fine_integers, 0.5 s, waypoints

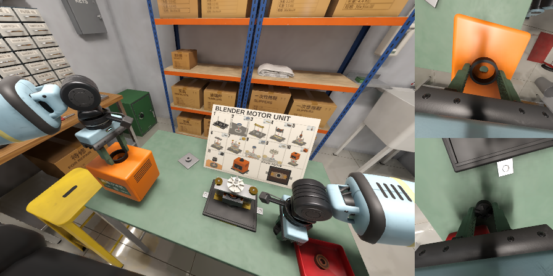R 388 -188 819, 0 -1 -100, 99 -11 0, 33. L 439 373 1008, -1 0 -100, -99 11 1, 54. Base. Head 12 40. Camera 187 17 1344, 75 15 -64, 20 -98 0
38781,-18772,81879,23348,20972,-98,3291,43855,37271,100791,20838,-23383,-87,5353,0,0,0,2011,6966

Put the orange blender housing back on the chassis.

38776,-18804,81851,23359,20975,-80,48,44556,20983,109645,20839,-23385,-74,4356,-18,-18,1,2014,6967
